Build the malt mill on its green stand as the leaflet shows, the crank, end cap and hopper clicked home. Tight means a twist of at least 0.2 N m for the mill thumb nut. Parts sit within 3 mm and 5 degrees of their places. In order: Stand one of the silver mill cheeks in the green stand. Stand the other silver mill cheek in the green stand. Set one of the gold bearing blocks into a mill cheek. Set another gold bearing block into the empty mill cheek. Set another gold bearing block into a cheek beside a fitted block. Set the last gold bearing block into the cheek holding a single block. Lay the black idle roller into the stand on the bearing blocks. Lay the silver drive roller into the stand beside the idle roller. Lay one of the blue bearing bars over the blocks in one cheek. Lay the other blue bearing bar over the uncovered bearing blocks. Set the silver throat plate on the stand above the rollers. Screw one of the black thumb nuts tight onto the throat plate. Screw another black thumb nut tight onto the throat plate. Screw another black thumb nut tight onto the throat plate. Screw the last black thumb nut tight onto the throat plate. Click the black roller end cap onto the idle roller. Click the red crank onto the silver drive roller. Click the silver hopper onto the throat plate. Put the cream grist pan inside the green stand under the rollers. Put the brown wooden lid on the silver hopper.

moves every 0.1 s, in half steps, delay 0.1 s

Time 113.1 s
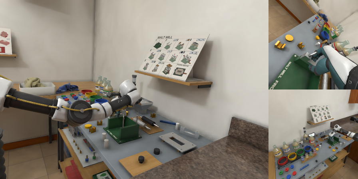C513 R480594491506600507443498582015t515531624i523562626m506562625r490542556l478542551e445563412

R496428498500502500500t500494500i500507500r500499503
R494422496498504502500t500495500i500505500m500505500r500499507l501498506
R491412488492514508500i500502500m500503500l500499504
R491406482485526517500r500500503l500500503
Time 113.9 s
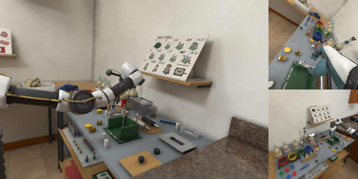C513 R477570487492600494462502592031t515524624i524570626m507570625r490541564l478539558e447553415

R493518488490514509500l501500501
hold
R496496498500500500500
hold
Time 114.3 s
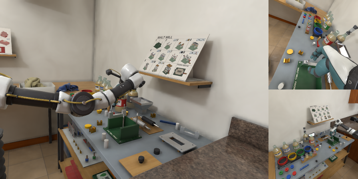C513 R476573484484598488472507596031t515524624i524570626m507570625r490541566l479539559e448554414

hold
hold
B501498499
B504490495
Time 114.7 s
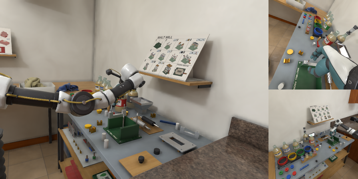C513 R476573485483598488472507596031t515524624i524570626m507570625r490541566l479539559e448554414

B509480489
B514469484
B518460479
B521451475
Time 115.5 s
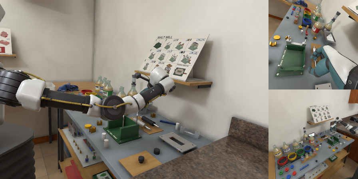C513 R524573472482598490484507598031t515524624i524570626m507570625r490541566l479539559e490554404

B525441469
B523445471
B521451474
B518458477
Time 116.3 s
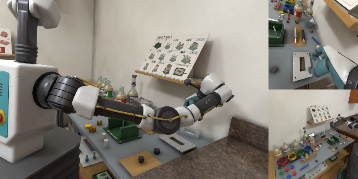C513 R574573451481598493497507600031t515524624i524570626m507570625r490541566l479539559e528555390

hold
hold
hold
R504504502500502500500
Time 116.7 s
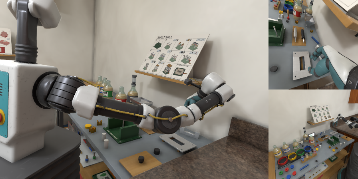C513 R573572451481598493498507600031t515524624i524570626m507570625r490541566l479539559e528555390

R511518519498514500500
R520536539498528498500
R533560562496544498500
R544578576496556496500
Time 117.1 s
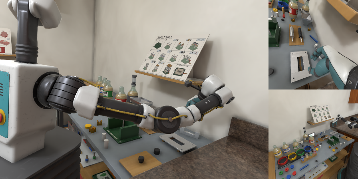C513 R577578456480598494510508599031t515524624i524570626m507570625r490541566l479539559e527556394

R547590586496560492500
R545590586497558486500
R541578586501550478500
R535562584503540474500
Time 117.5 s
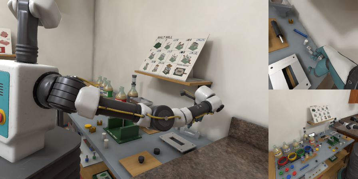C513 R587596473483599498547510588032t515524624i524570626m507570625r490541566l479539559e524558405

R524536573503526474500
R513516557503514476500
R506502534
R501498512502502492500
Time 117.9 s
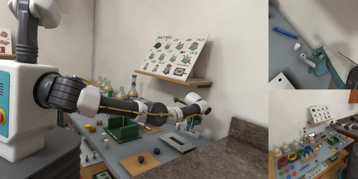C513 R592603486499600501561500579032t515524624i524570626m507570625r490541566l479539559e521557413

hold
hold
hold
hold
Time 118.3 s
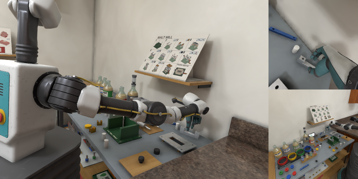C513 R593604487500600501561499579032t515524624i524570626m507570625r490541566l479539559e520557413

R492514498
R490534499500502498500
R490546499
R494538498t500504500i500495500m500495500
R496520498
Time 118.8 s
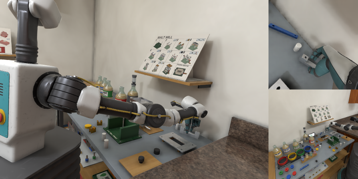C513 R592611487501600501562499579031t515524624i524570626m507570625r490541566l479539559e520560413

R494506498i500494500m500495500
R494496498t500503501i500494500m500495500
Rt500503501i500494500m500495500
Rt500504500i500494500m500495500
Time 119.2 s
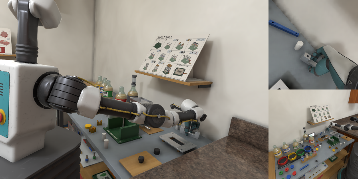C513 R592613487501600501562498579021t515528624i524563626m507565625r490541566l479539559e519560413

Rt500506500i500494500m500495500
Rt500506500i500499500m500495500
Rt500501500m500494500
Rt501511497i499493498m499496498r500500499
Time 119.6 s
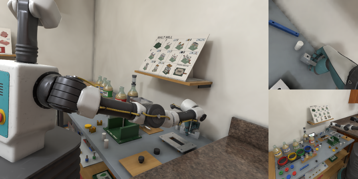C513 R592613487501600501562498579013t515531625i524559626m507559626r490541566l479539559e519560413

Rt502520493i498487496m499491495r500500497l500500498
Rt503529488i497485494m499488492
R496486496r500500497l501500497
R496466496t503529488i497485494m499487494r500500497
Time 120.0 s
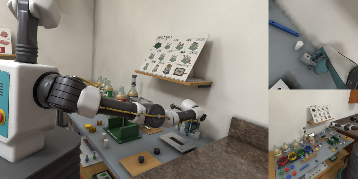C513 R592613487501600501562499579010t515532625i524557626m507558625r490541563l479539557e519560413

R489456491500498500500l501501498
R473464481500494502500r500500497l500500498
R451474475498486504500
R429474476498476502500m499486493r500501497l500500498
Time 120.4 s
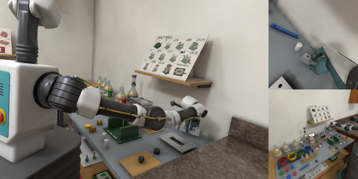C513 R590607486501600501561499580010t515533624i525557626m507559626r490541561l479540555e520563410

R403468483498464500500
R381462490498454496500
R368460495500446494500r500501498l500501498
R362460496500442492500
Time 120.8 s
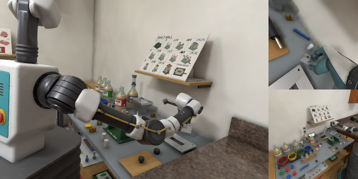C513 R574603483501600500542500591010t515533625i525557626m508558626r490541558l479540553e518574400

R363462493502442492500
R373466491502444492500t504528489r499501499l500501499
R393472490504452494500
R419478492504462494500
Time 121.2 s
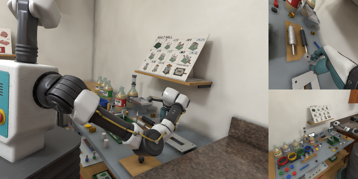C513 R548596482508600502505498600010t515533625i525557626m508558626r490542556l478541551e516581392

R448484495502476496500
R474488497
R490494499500496502500
hold
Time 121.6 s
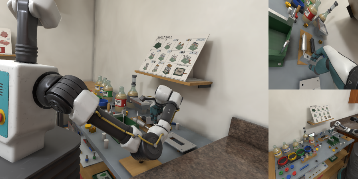C513 R537594480511599505487497599010t515533625i525557626m508558626r490543556l478542551e515583390

Rt505528488i496485494
R496490500
R488468501500498502500
R476442499502494504500
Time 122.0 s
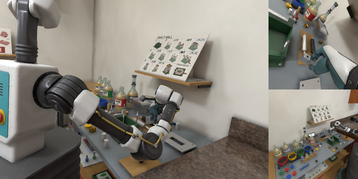C513 R536593481509599505486496599010t516533624i525557626m508558626r490543556l478542551e516582391

R460412494502490508500
R445394487501488510500
R434388474500484508500
R426398462498480506500
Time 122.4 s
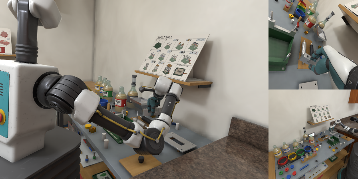C513 R528576479504600507480494598010t516533624i525557626m508558626r490543556l478542551e518577396

R423420450494478506500
R425444446492478504500
R439472451492482502500
R454488460494484502500
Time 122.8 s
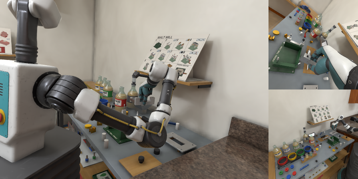C513 R515563471500600505468496595010t516533624i525557626m508558626r490543556l478542551e520573397

R473498477t505528489i495484494m497485493
R487498491
R496498498498500500500
hold
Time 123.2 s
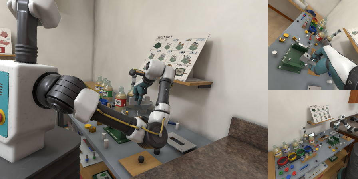C513 R510562466499600502461498592010t517532625i523558626m505557625r490543556l478542551e520573395

Ri498483493m501488494
hold
R496482494504500498500
R491460486508500496500t502529488
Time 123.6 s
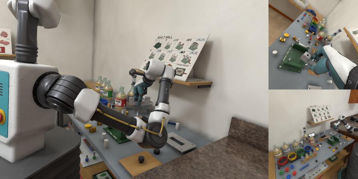C513 R510562466499600501461498592010t517532625i525557626m507557625r490543556l478542551e520573395

R489446481510500495500
R487446479510500495500
R489460485508500496500
R494476492
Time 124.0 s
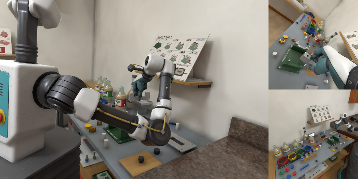C513 R508555463502600507461494592010t517532625i525557626m507557626r490543556l478542551e522569394

hold
R496496500
hold
hold
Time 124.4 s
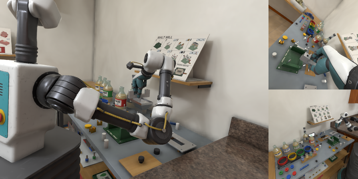C513 R508552463503600509461493592010t517532625i525557626m507557626r490543556l478542551e523568394

hold
hold
R496496498
Rt501529488
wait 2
R496492500
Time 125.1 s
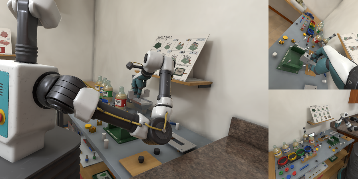C513 R508552462503600509461493592010t516532625i525557626m507557626r490543556l478542551e523568393

R496480498502500500500e500486492
R496466498e497470490
R496450496e496456492
R496442498e494450502
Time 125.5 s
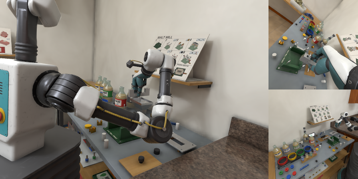C513 R508548462503600510461492592010t515532625i525557626m507557626r490543556l478542551e523563393

R496440500e494448504
R498446500e494450498
R498450500e496452494
R498454500e496454492
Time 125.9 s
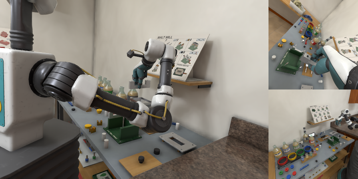C513 R508537462503600510461492592010t515532625i525557626m507557626r490543556l478542551e521554395

R496450500e496452494
R496448500e496452496
R496450500e498454494
R498452500e498454492
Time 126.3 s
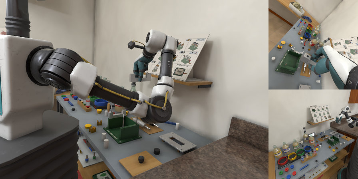C513 R508529462503600509461492592010t515532625i525557626m507557626r490543556l478542551e520547395

R498454500t503528489m498487493e498454492
R496456498e498456492
R496460498e498458492
R496468500e497464486
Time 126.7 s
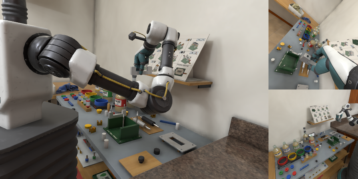C513 R508520462503600509461492592010t515532625i525557626m505557626r490543556l478542551e519536394

Re499476486
hold
hold
hold
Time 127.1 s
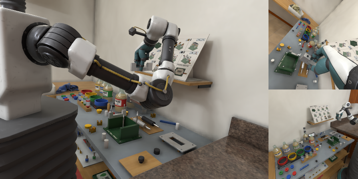C513 R508518462503600509461492592010t515532625i525557626m505557626r490543556l478542551e519533393

hold
hold
R494520504498494500500
R492552508496490500500
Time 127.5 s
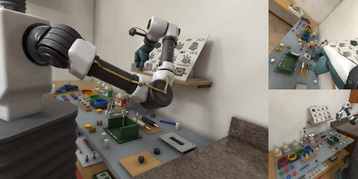C513 R508517463503600509461492592010t515532625i525557626m505557626r490543556l478542551e519533393

R489588513494484502500
R485606513496482502500i495483493
R480620509496480504500
R478622503496480504500
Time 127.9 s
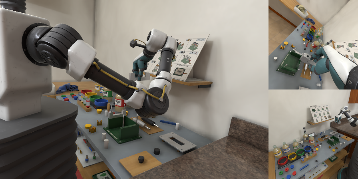C513 R506533465501600506453495588010t515532625i524557626m505557626r490543556l478542551e515542390

R476620495496480504500
R475616491496482504500
R475600487498486502500
R479578487498490502500
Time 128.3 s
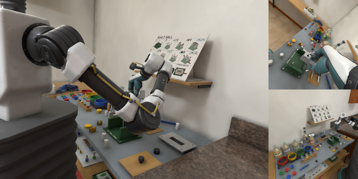C513 R502560464496600503441495580010t515532625i522557626m504557625r490543556l478542551e506555381

R485556489
R490536495t502528489i499483493
R494518496500498500500
hold
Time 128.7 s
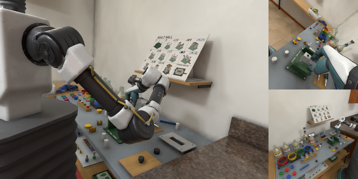C513 R499572462496600502438495578010t515532625i523557626m505557625r490543556l478542551e503559378

R498496500
hold
hold
hold
R498496500500506498500
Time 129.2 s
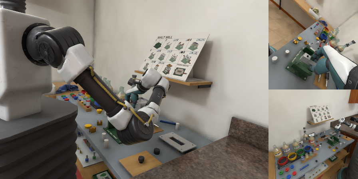C513 R499572462495600502437495578010t515532625i524557626m505557625r490543556l478542551e503559378

R498498500500510498500
R496498500500510498500
R496498502500510498500
Rt501528489i496483493m501487493
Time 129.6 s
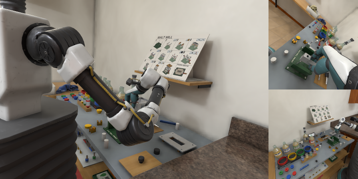C513 R499572463496600502442496581010t515532625i524557626m505557625r490543556l478542551e503559376

hold
hold
Ri498484493m499488494
hold
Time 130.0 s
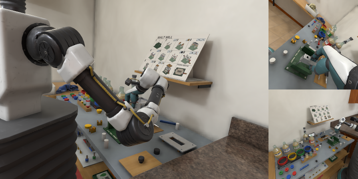C513 R499572463497600502444496582010t513532625i523556626m507558625r490543556l478542551e503559376

hold
R496498498498506498500
R496500498498514498500t506528489m498486493
R496502498498514498500
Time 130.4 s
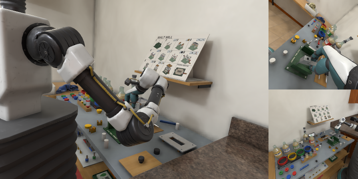C513 R499573463498600502446497584010t512532624i525555625m508559626r490543556l478542551e503559376

R496504498
R496504500
R496504500
R498506500t507529489
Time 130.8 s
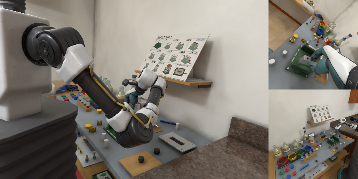C513 R499574463498600501450498586010t513532625i525555625m508559626r490543556l478542551e503560374

R498508500
R498510500
R498496500500500500500
Rt508529488
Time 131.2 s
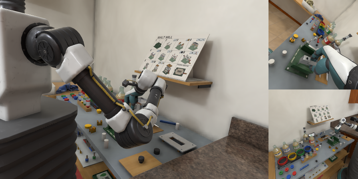C513 R499575463498600502450497586010t513532625i525554625m508558625r490543556l478542551e502560374

hold
hold
hold
hold
Rt504529488i495487494
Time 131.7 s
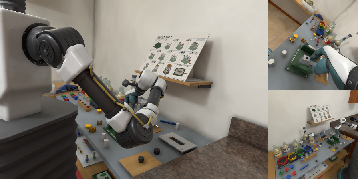C513 R499574463498600502450498586010t514532625i525555625m508558625r490543556l478542551e503560374

R498490500
R498484500
R498484500
R496490500500502500500
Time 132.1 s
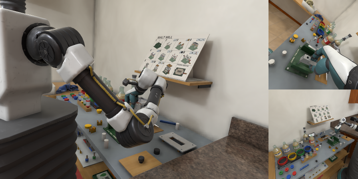C513 R499573463498600502450498586010t513532624i523556626m508558625r490543556l478542551e503559374

hold
hold
hold
R498498500500502498500
R498500500502508498500
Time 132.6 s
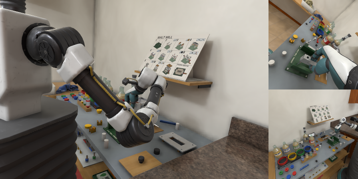C513 R499573463498600502450498587010t513532624i523556626m508558625r490543556l478542551e503559375

R496502500504510498500
R496504498
R498506498
R498506500
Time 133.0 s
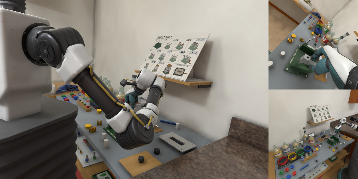C513 R499574463499600503455497589010t513532624i523556626m508558625r490543556l478542551e503559372

R498506500
R498508500
R498508500
R498508500
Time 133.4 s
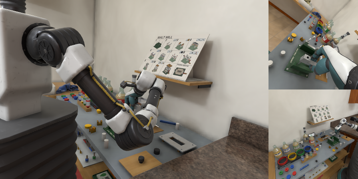C513 R499576463499600503455497589010t513532624i523556626m508558625r490543556l478542551e502560372

R496508500
R496508500
R496508500
R498508500
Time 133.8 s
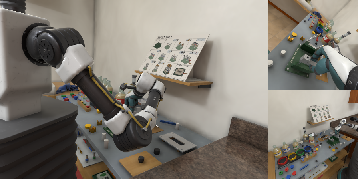C513 R499578463499600503455497589010t513532624i523556626m508558625r490543556l478542551e501561371

R498508500
R498508500
R498508500
R498510500
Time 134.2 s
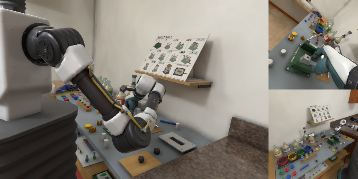C513 R499581463499600503454497589010t513532624i523556626m508558625r490543556l478542551e500562370

R496510500
R496508500
R498508500
R498508500
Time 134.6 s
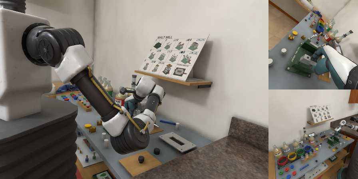C513 R499583463499600503455497589010t513532624i523556626m508558625r490543556l478542551e500562370

R498508500
R498508500
R498508500
R496508500
